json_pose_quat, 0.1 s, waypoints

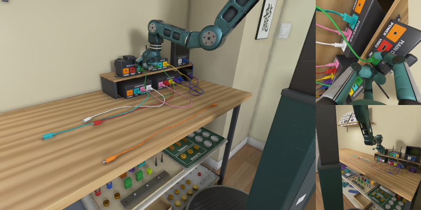R 579 261 146, 68 18 -71, 68 19 70, 37, tips 0 29 106, 22 13 152, -22 13 152. Base. Camera -311 623 370, 81 -41 -42, -45 -89 1
{"arm": {"position": [0.579, 0.261, 0.146], "rotation": [0.232, 0.562, 0.734, 0.302], "gripper": 0.037, "thumb": [0.000, 0.029, 0.106], "index": [0.022, 0.013, 0.152], "middle": [-0.022, 0.013, 0.152]}, "base": [0.000, 0.000, 0.000]}

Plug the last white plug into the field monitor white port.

{"arm": {"position": [0.579, 0.262, 0.146], "rotation": [0.231, 0.564, 0.734, 0.299], "gripper": 0.035, "thumb": [0.000, 0.029, 0.107], "index": [0.020, 0.012, 0.152], "middle": [-0.021, 0.012, 0.152]}}
